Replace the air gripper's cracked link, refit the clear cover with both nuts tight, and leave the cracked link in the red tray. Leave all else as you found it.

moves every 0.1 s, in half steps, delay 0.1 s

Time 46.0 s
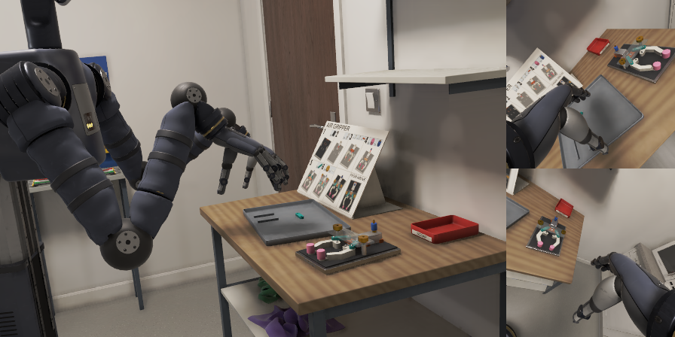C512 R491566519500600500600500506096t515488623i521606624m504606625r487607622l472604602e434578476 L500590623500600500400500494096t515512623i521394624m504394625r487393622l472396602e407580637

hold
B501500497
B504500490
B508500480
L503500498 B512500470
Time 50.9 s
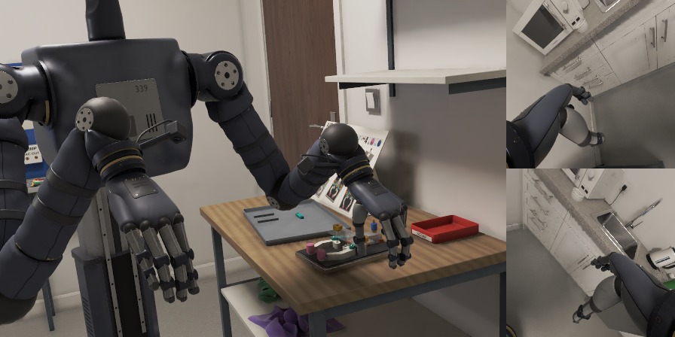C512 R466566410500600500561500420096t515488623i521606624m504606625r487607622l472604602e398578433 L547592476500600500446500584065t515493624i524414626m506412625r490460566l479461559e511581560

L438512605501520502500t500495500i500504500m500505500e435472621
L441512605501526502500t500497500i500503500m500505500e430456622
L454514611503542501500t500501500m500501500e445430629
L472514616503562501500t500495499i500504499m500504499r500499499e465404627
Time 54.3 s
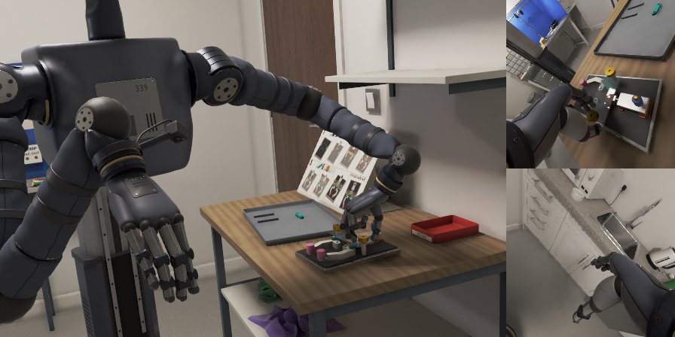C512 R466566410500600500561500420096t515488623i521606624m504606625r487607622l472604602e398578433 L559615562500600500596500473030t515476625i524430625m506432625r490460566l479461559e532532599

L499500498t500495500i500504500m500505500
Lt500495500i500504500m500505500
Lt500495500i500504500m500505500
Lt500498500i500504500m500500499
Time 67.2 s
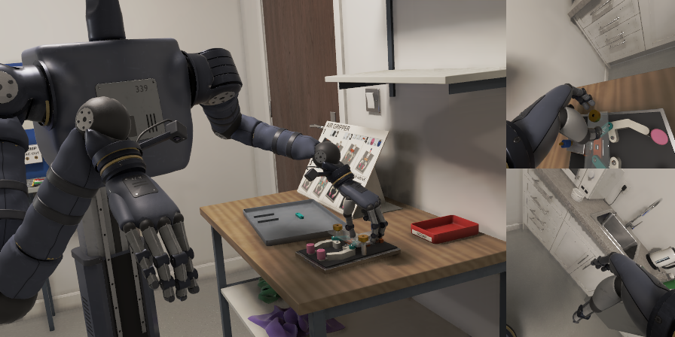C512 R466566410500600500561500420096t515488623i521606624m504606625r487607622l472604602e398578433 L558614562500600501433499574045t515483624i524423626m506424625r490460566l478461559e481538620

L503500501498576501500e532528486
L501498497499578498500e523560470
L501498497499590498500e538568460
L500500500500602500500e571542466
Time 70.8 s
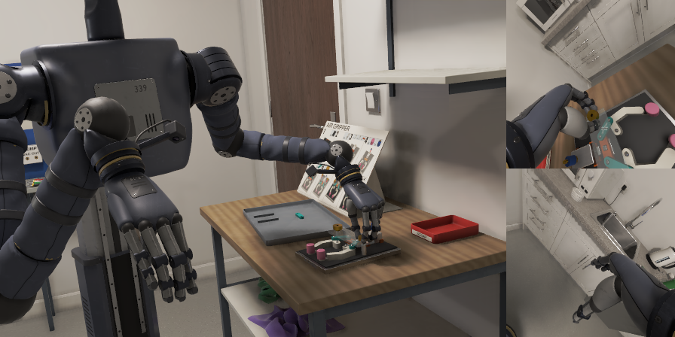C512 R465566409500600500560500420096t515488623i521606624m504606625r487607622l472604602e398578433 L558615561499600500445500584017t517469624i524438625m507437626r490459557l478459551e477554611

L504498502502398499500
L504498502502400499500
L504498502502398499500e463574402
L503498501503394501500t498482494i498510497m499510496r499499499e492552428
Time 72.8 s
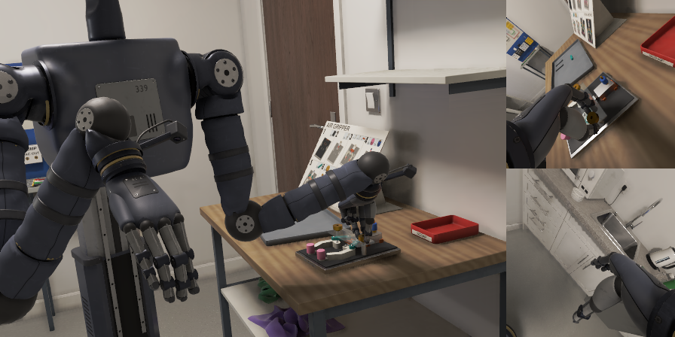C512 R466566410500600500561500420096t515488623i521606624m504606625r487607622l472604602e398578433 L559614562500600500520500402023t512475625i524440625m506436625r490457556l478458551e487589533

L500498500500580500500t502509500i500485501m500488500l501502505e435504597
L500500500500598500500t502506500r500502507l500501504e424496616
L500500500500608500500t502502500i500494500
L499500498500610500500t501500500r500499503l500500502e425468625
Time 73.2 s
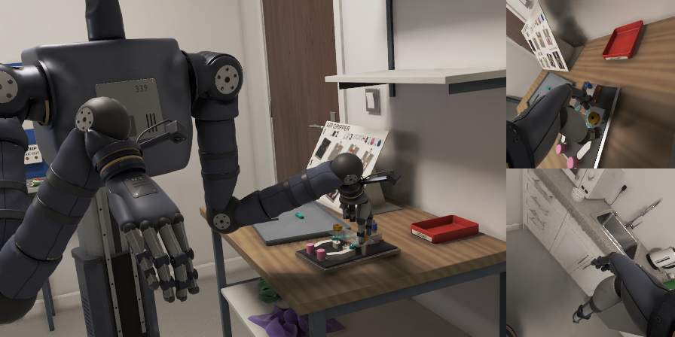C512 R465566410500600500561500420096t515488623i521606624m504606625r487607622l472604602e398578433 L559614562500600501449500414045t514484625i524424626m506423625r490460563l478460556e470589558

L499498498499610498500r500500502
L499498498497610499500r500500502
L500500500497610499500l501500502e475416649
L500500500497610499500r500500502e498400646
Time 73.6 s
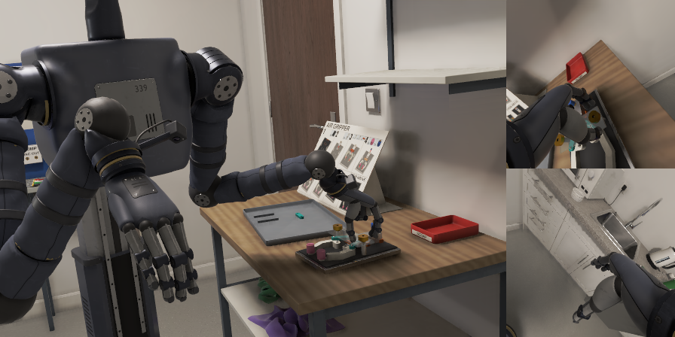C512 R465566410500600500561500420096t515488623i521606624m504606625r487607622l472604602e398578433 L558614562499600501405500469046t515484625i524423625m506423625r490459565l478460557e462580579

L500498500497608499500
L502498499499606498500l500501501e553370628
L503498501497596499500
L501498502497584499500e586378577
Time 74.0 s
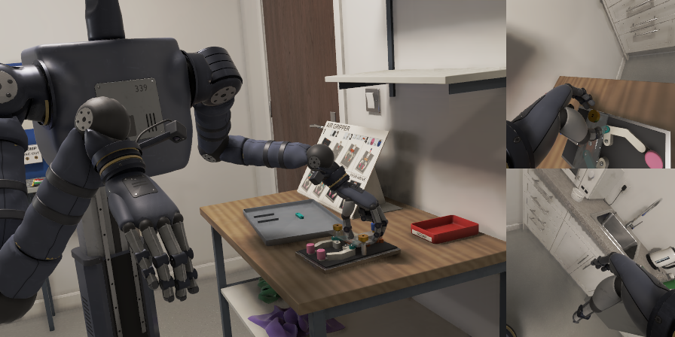C512 R465566410500600500561500420096t515488623i521606624m504606625r487607622l472604602e398578433 L558614562500600501415499553046t515484625i524423625m506423625r490459566l478461559e472549614

L501500502497576499500e581410544
L503500501500574500500e557470512
L504498499499576498500e533530485
L503498498497582499500e526562468
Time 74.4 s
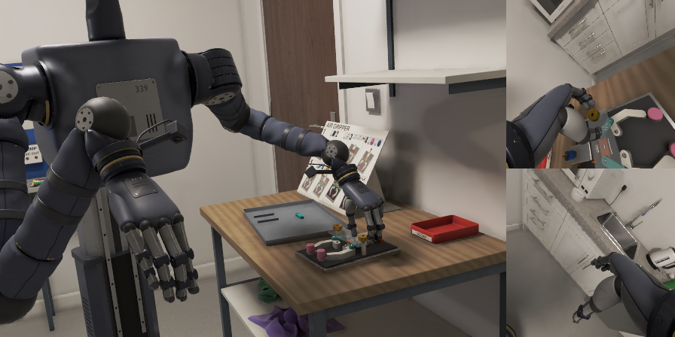C512 R465566410500600500561500420096t515488623i521606624m504606625r487607622l472604602e398578433 L559614562500600501458499591046t515484625i524423625m506423625r490459566l478461559e484541618

L500500500500592500500e545566460
L500500500500604500500e577534467
L503500501501610502500
L503500501503610501500
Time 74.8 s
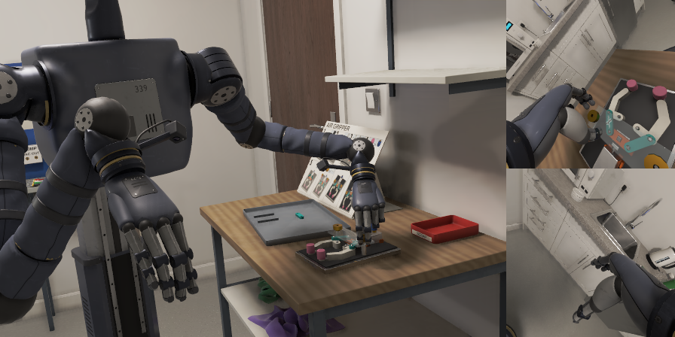C512 R465566410500600500561500420096t515488623i521606624m504606625r487607622l472604602e398578433 L558614561501600499520501598046t515484625i524423625m506423625r490459566l478461559e493550613

L501500502503610501500
L501498502501610502500
L501498502500610500500e598448470
L501500502502608499500t500495500i500504500m500505500
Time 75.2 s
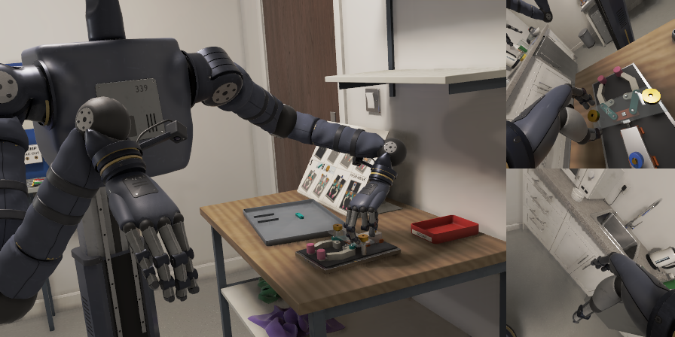C512 R465566410500600500561500420096t515488623i521606624m504606625r487607622l472604602e398578433 L559614561500600499586500552046t515484625i524423625m506423625r490459566l478461559e515543607

L499500503503596501500i500505500
L500500500500580500500t500495500i500505500m500505500
L500502500500560500500t500495500i500505500m500505500e535472481
L500502500500542500500t500495500i500505500m500505500
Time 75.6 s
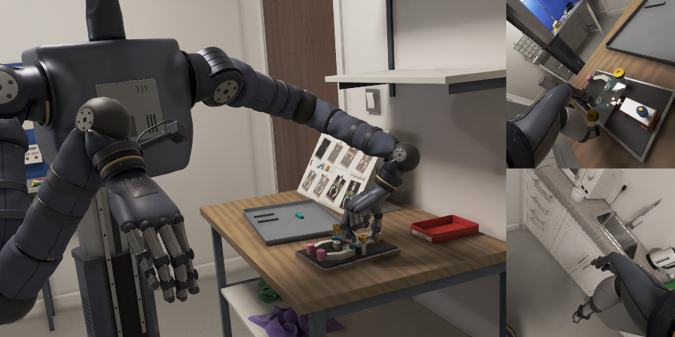C512 R466566410500600500561500420096t515488623i521606624m504606625r487607622l472604602e398578433 L559614562500600499599500487035t515479625i524428625m506428625r490459566l478461559e529534601

L500500500500522500500t500495500i500505500m500505500
Lt500495500i500505500m500506500
Lt500495500i500505500m500505500
Lt500495500i500505500m500501500
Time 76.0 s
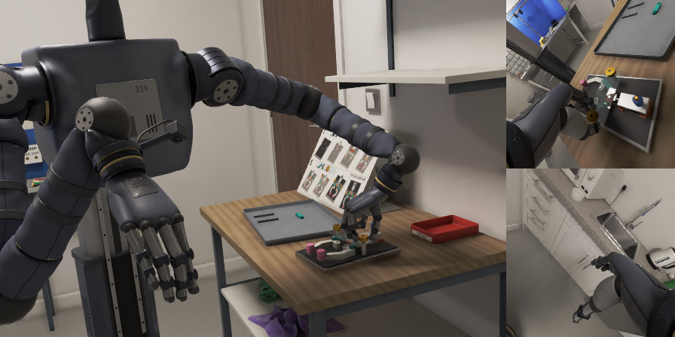C512 R465566410500600500561500420096t515488623i521606624m504606625r487607622l472604602e398578433 L559614562500600500596500473022t515472625i524436625m506435626r490459566l478461559e532531600

L500500500500498500500t500498500i500505500
L500500500500486500500t500498499i500501500m500503499
L500500500500472500500t501491498i499503499m500507498r500500499l501500499
L500500500500452500500t502485496i498506498m500509497r500500497l501499497
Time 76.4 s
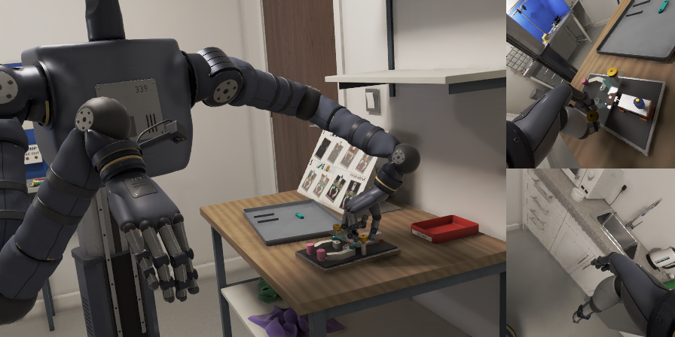C512 R466566410500600500561500420096t515488623i521606624m504606625r487607622l472604602e398578433 L559614562500600500598500480020t514471625i524437626m506435626r490459566l478461559e532532600

L500500500500434500500
L500500500500414500500i499507498r500500497l501500497
L500500500500400500500m499508497r500500497l501500498
L500500500500392500500l500500498e421534534
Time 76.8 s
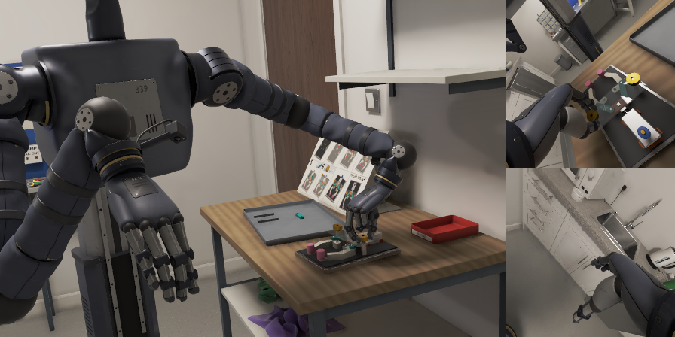C512 R465566410500600500561500420096t515488623i521606624m504606625r487607622l472604602e398578433 L559614562500600500590500543018t515469624i524437626m507436626r490460562l479461555e520540606

L502500499500392500500t501485495i498508497m499509496r500500497l500500498
L502500499499392498500t501484495i498509497m500510496l500500498
L502498499499392498500t501483494r500499497l500499498
L502498499500392500500i498510496r500499497l500499498e385548508
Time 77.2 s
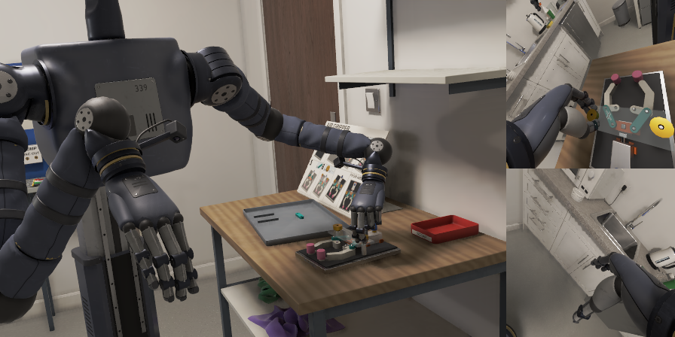C512 R465566410500600500561500420096t515488623i521606624m504606625r487607622l472604602e398578433 L558615562500600500540500592017t516469624i524437626m506436625r490460560l479460553e505545611

L502500499500392500500
L503500501500392500500
L503498501500392500500i498510497r500499499l500499499
L503498501501392497500e405538470
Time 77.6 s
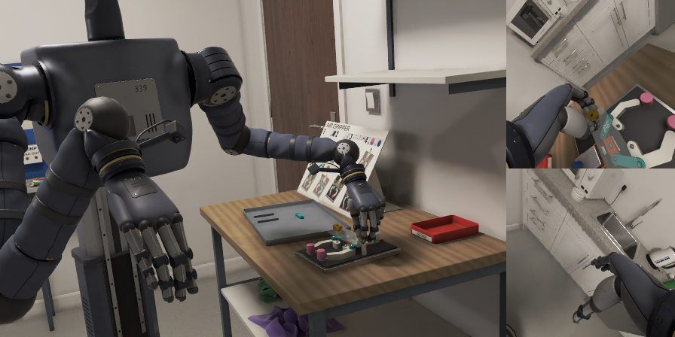C512 R465566409500600500561500420096t515488623i521606624m504606625r487607622l472604602e398578433 L558615562499600500452500588017t516469624i525437625m506437625r490459557l478459551e477554611

L503498501501392497500
L504498499500398500500t499483495r499499499
L504498499500402500500
L503500501500400500500e464580396
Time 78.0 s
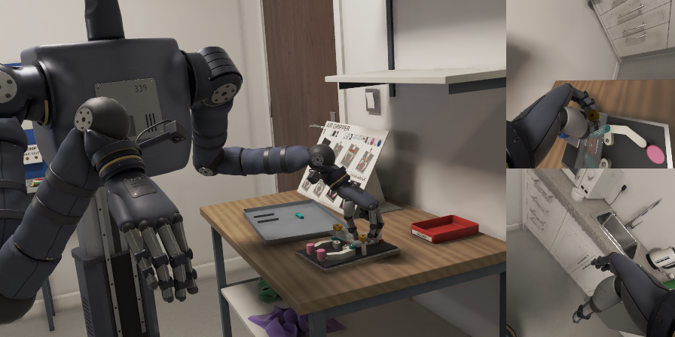C512 R465566409500600500560500420096t515488623i521606624m504606625r487607622l472604602e398578433 L558615561500600499408500538017t517470624i525438625m506438625r490458556l478458551e463564602

L503500501501396502500e492558421
L503500501501392502500e524538450
L504500502503392501500e552528470
L502500503503392501500e577524482
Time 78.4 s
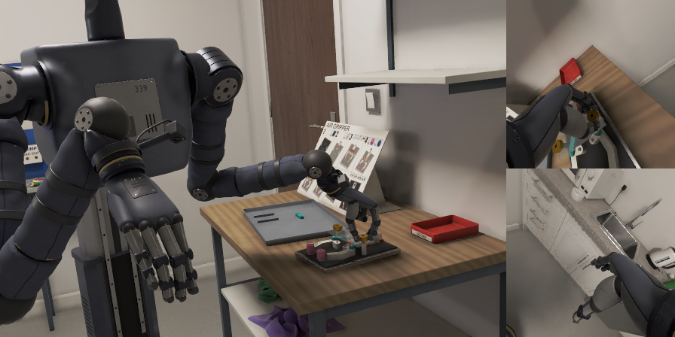C512 R465566409500600500561500420096t515488623i521606624m504606625r487607622l472604602e398578433 L558615561500600499412500453017t515470625i524439625m506438625r489457556l478458551e463579583

L502500503501390502500e590526468
L502498503501390502500t500481493i498507497m500507497e584538428
L503498505502390503500
L503498505502400503500e558542340
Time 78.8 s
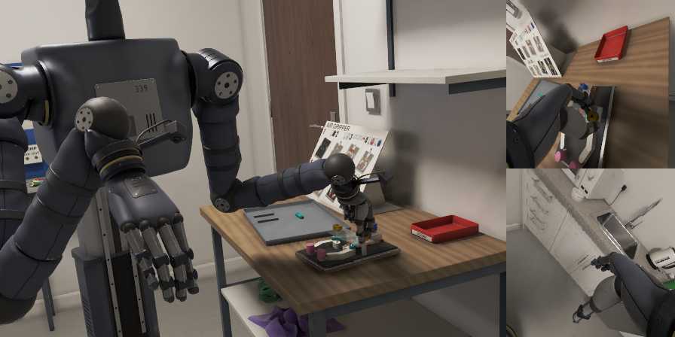C512 R465566409500600500561500420096t515488623i521606624m504606625r487607622l472604602e398578433 L559615561502600499474499403017t513472624i524440624m507438625r489457556l478458551e479586569

L502498503501416502500e543528309
L498498501502436503500t506479494i499504499m499506498e538508339
L498498501502452503500t506481495i499503499m499506498e539494389
L498500501501466502500t502492498i500502499m500503499e532490433
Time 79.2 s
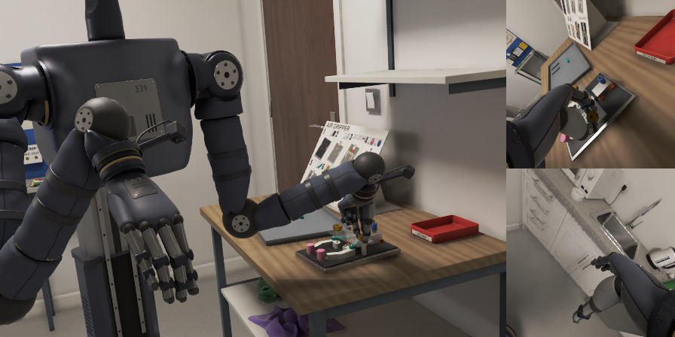C512 R466566409500600500561500420096t515488623i521606624m504606625r487607622l472604602e398578433 L559614561501600500525499403017t513471624i524440624m506438625r489457556l478458551e487589536

L498500501501480502500t498501500i500501500m501500500
L501498502501496502500t498503500i500499500m501498500e507498486
L501498502500512500500t498503500i500498500m500497500
L500496500500536500500t499503500i500496500m500496500e470508527
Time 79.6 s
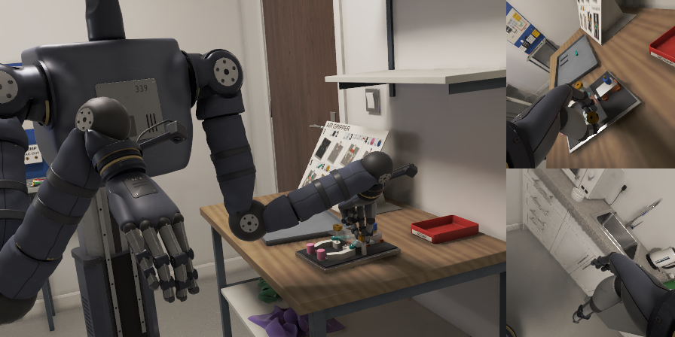C512 R466566410500600500561500420096t515488623i521606624m504606625r487607622l472604602e398578433 L559614562500600500531500405022t511475624i524439624m507436625r489457556l478458551e489589531

L499496498500558500500t501508500i500490501m500490500r500502502l500501501e452510557
L499498498500578500500t503508500i500487501m500489500r501503504l501502505e435508585
L499500498500598500500m500491500r500501506l500501504
L500500500500608500500t503502500i500494500r500500504l500501503e416490612
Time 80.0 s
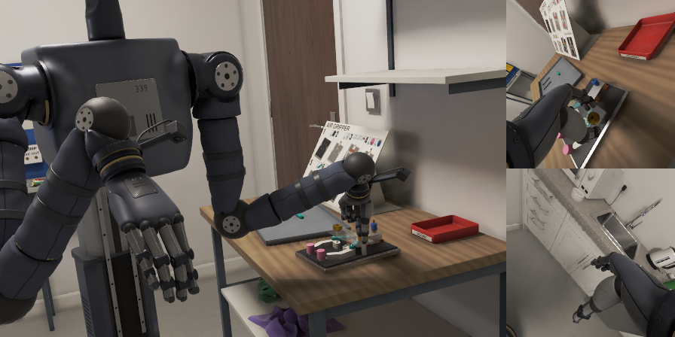C512 R466566410500600500561500420096t515488623i521606624m504606625r487607622l472604602e398578433 L559614562500600500484500401041t513482624i524428625m507426625r490460559l478460554e480590542

L499500498500610500500r500500502l500500502
L499500498500612500500r500500502
L500498500497612499500i500499500r500500502l501500502e448442644
L500498500497612499500r500500502
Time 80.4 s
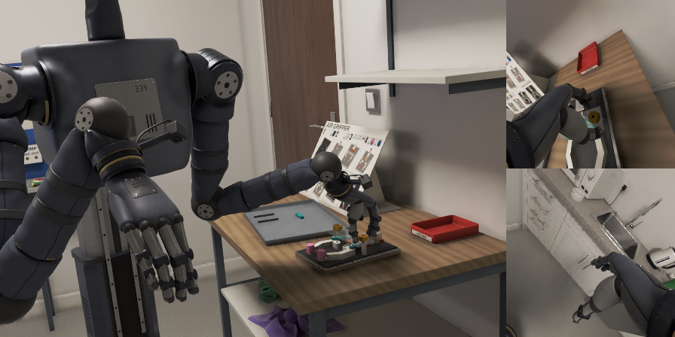C512 R465566409500600500561500420096t515488623i521606624m504606625r487607622l472604602e398578433 L559614562499600501411500454045t515483624i524424625m507423625r490459563l478460557e462582575

L500500500499612498500r500500502l500500502
L500500500497610499500r500500502l500500502e514396642
L500498500497606499500
L502498499497600499500
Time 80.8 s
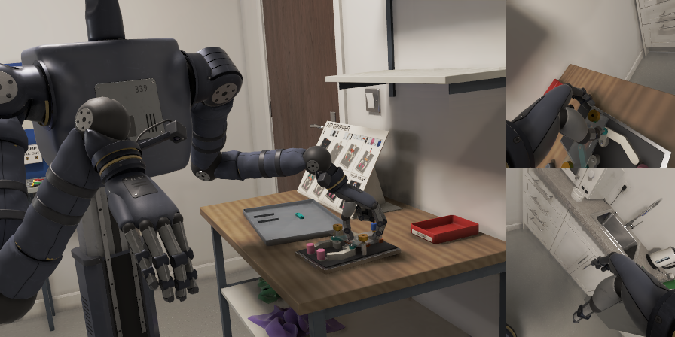C512 R465566410500600500561500420096t515488623i521606624m504606625r487607622l472604602e398578433 L558614562500600501403499524045t515483624i524423625m507423625r490460565l478460559e462567599

L503500501497592499500e586374592
L502500503497584499500e585404554
L504498502500580500500e561468515
L504498499500580500500e538528484
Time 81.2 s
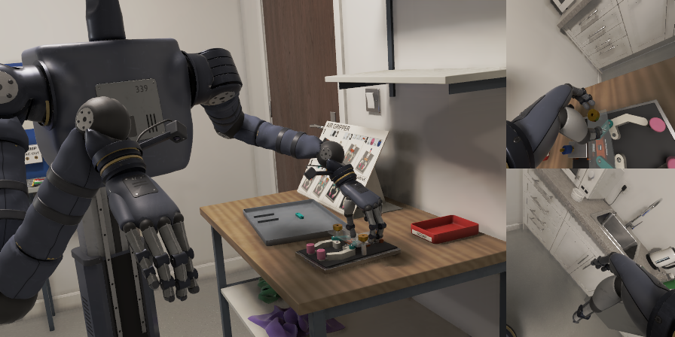C512 R466566410500600500561500420096t515488623i521606624m504606625r487607622l472604602e398578433 L558614562500600501445499584045t515483624i524423625m507423625r490460566l478460559e481542618

L502498499497584499500e535560467
L500498500500596500500e555556460
L502500499500606500500
L502500499500610500500
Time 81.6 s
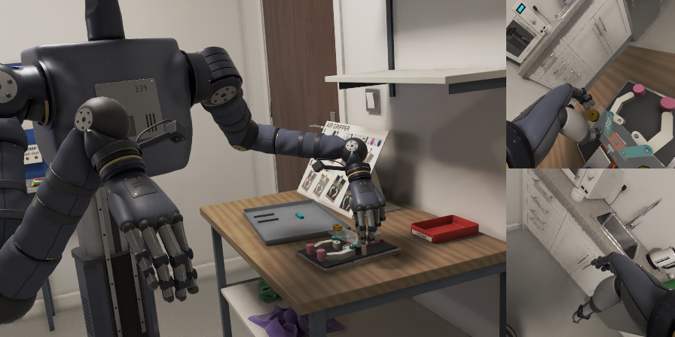C512 R465566410500600500561500420096t515488623i521606624m504606625r487607622l472604602e398578433 L558614562501600500502500600045t515483624i524423625m507423625r490460566l478460559e488551613

L501500502501612502500
L501500502503612501500
L501498502503610501500e603454474
L501498502503610501500
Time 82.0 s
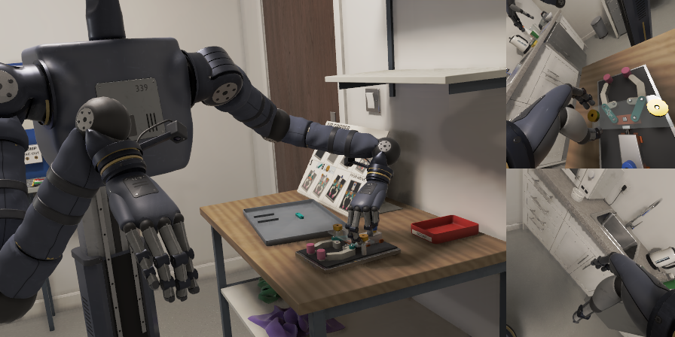C512 R466566410500600500561500420096t515488623i521606624m504606625r487607622l472604602e398578433 L558614561501600499582500558045t515483624i524423625m507423625r490460566l478460559e515543607

L501500502502606499500t500495500i500505500m500505500e582454468
L500502500500594500500
L500500500501578502500t500495500m500505500
L500500500500558500500t500495500i500504500m500505500
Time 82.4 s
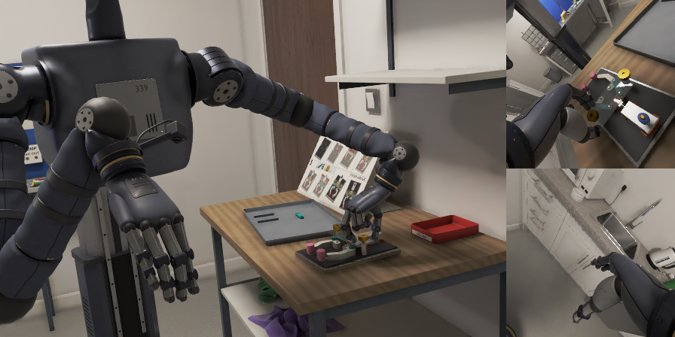C512 R466566410500600500561500420096t515488623i521606624m504606625r487607622l472604602e398578433 L559614562500600500600500491036t515479624i524428625m507428625r490460566l478460559e529535601

L498500501500538500500t500496500i500504500m500505500
L498500501500518500500t500496500i500504500m500505500
Lt500495500i500504500m500506500
L500500500500500500500t500495500i500504500m500505500
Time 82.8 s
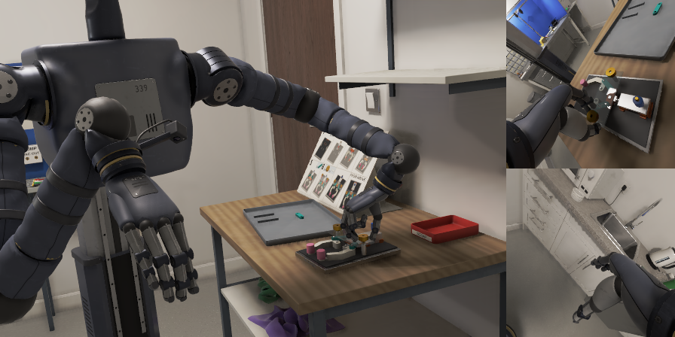C512 R465566410500600500561500420096t515488623i521606624m504606625r487607622l472604602e398578433 L559614562500600500596500473027t515475625i524432625m507433626r490460566l478460559e531533600

Lt500495500i500504500m500506500
L500500500500496500500t500500499i500504500m500501499
L500500500500484500500i500504500
L500498500500468500500i500504500
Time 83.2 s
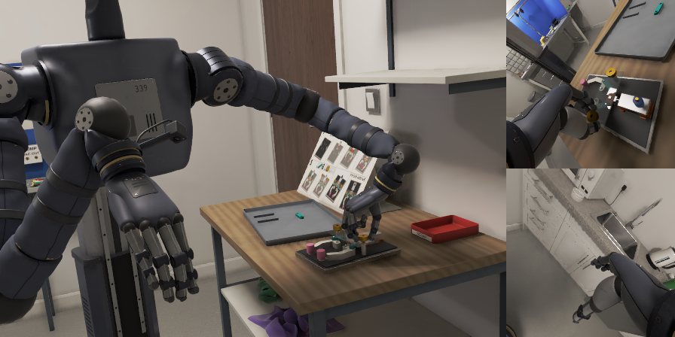C512 R465566410500600500561500420096t515488623i521606624m504606625r487607622l472604602e398578433 L559614562500600500597500478021t515473624i524437625m507436626r490460566l478460559e531534600

L502496499500448500500t500499500i499500500m500502500
L502498499500430500500t500492499i499503499m499505499r500500499l501500499
L500498500500410500500t501485497i499506498m499509497r500500497l501500497e449528527
L501500497499396498500t502483495i499509497m499511496
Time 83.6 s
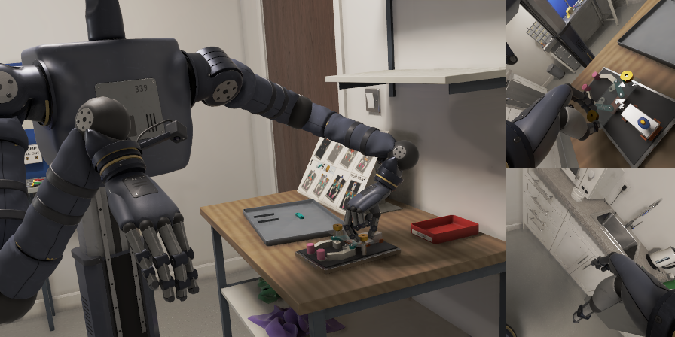C512 R465566410500600500561500420096t515488623i521606624m504606625r487607622l472604602e398578433 L558614562500600500596500528018t515469624i524438625m506435626r490460565l479460558e523539604

L502500499499392498500t501484495r500500497
L502498499500392500500t500484495i498510497m500512495r500500497l501500498
L502500499500392500500l501499498e404530526
L503500498499392498500r500500497l500500498
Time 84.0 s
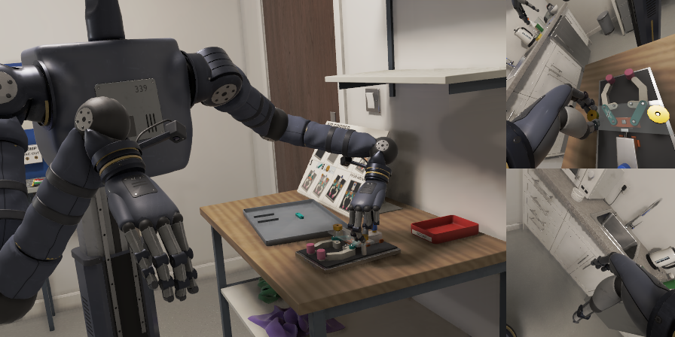C512 R465566410500600500561500420096t515488623i521606624m504606625r487607622l472604602e398578433 L558614562500600500554500584016t516469624i524438625m507436626r490460561l479460555e509545609

L504498499499392498500l500500498e390536509
L504498499499392498500r500499497l500500498e383550492
L504500499501390497500
L504500499502390499500e399538476
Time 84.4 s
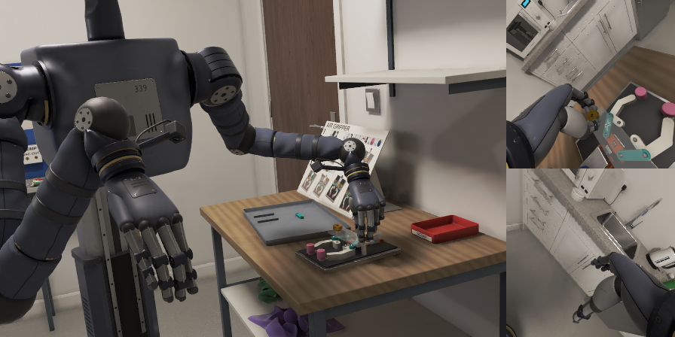C512 R465566410500600500560500420096t515488623i521606624m504606625r487607622l472604602e398578433 L558614561500600500466500594017t517469624i524438625m507436626r490459558l479460553e480555611

L504498502502392499500r500499498l500499499
L506498501501394497500e416564433
L506500501501396497500e430576414
L504498502501398497500t498483494m499510496r499499499l500499499
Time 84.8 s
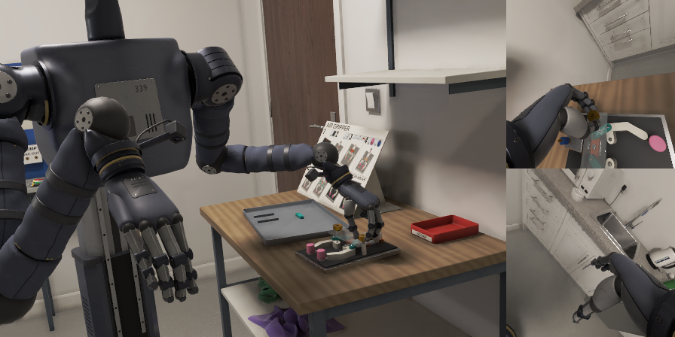C512 R465566409500600500560500420096t515488623i521606624m504606625r487607622l472604602e398578433 L558614561499600499413500550017t517469624i524439625m507437626r490458556l478459552e465564603

L504500502502398499500e473568400
L504500502501394502500e503546430
L502500503503392501500e532532459
L502500503503390501500e560526474
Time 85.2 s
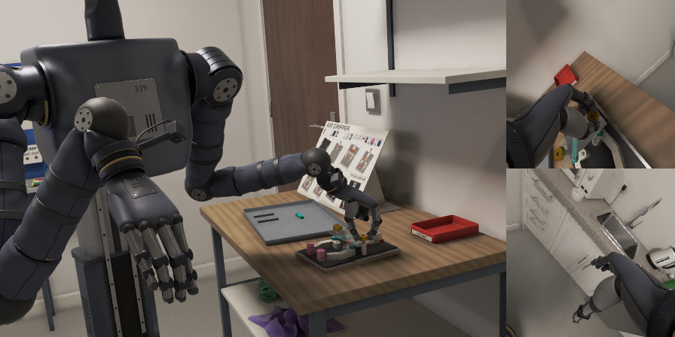C512 R465566409500600500561500420096t515488623i521606624m504606625r487607622l472604602e398578433 L558614561500600499406499465017t516470624i524440625m507437626r489457556l478458551e461579582

L502498503501390502500e585522483
L501498504501390502500e589528457
L501498504503390501500i499507497r500499500
L502498506503392501500e571542373
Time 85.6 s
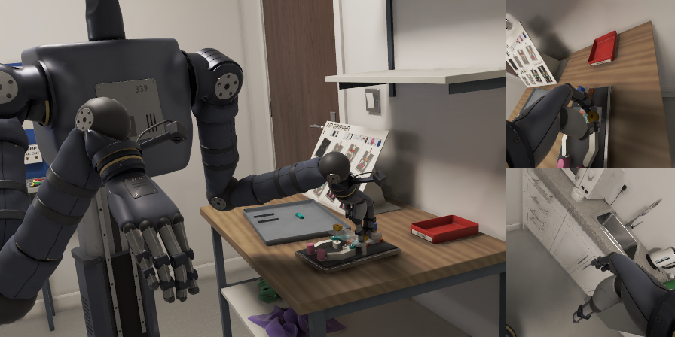C512 R466566409500600500561500420096t515488623i521606624m504606625r487607622l472604602e398578433 L559614561501600499462499408017t515471624i524441625m507438625r490457556l478458551e476586571

L502496503501406502500i499505498m499507497e556534332
L499498503502422503500e547516319
L498500501501440504500t503479494i499503499e542498358
L497500499501456502500e537490408
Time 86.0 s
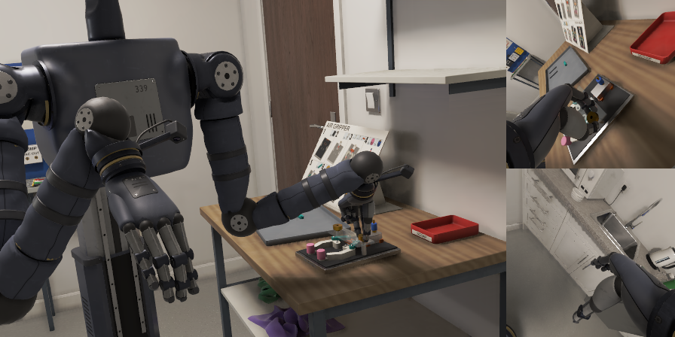C512 R466566409500600500561500420096t515488623i521606624m504606625r487607622l472604602e398578433 L559614562501600499521499402016t513471624i523441624m506437625r490457556l478458551e487590537

L498500501501472502500e525490444
L498500501501484502500
L498500501500492500500
hold
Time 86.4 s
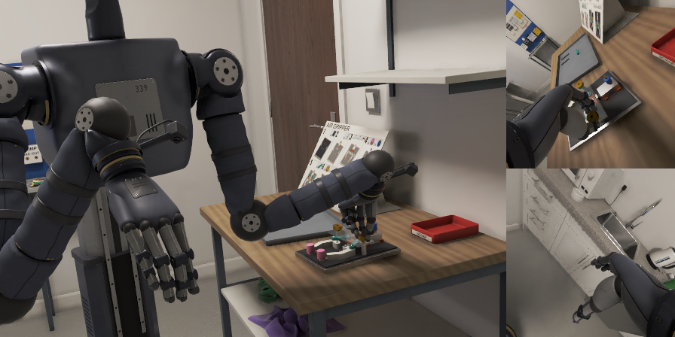C512 R466566409500600500561500420096t515488623i521606624m504606625r487607622l472604602e398578433 L559614561500600500535500406016t515470624i523440625m506437625r490457556l478458551e490588530

hold
L498492501e503498491
L498484501e506496484
L500478500e508496483
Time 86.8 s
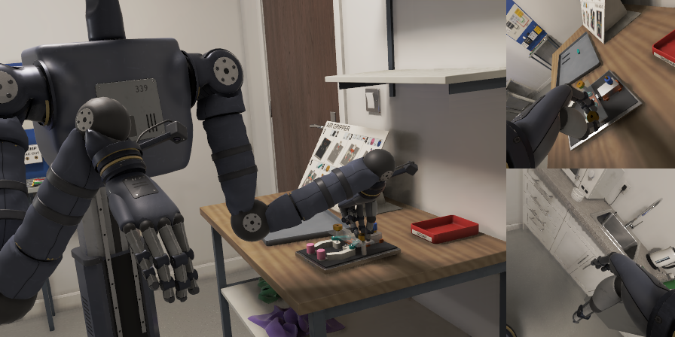C512 R466566410500600500561500420096t515488623i521606624m504606625r487607622l472604602e398578433 L559613561500600499536499407016t515470624i523440625m506437626r490457556l478458551e491588529

L500476500i499506498m500509496e509496484
L500484500e505496489
Lt501483494i499507498m499511496
hold
